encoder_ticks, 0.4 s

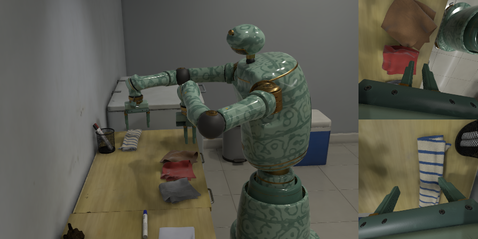R joints 101 18 -82 63 120 -115 -16, 651 -136 839, 0 -2 -100, 99 15 -1, 90. L joints 100 45 -79 130 133 -121 36, 414 160 871, -1 0 -100, -100 0 1, 20. Torso joints 184. Base. Camera 501 1654 1482, -3 -94 -33, -100 4 -3
3192,2255,1117,2760,3415,736,1861,90,3185,2558,1147,3522,3561,673,2455,20,184,0,0,2048

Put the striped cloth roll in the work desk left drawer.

3179,2251,1121,2687,3385,762,1856,93,3185,2558,1147,3522,3561,673,2455,20,184,0,0,2048
